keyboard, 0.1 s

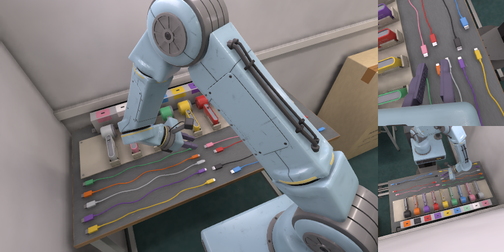R -28 537 412, 74 64 18, 23 0 -97, 23. Base. Camera 640, -6 73 68, 100 8 0

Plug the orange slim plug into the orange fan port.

> a4 f16 s2 i1 q2 l1
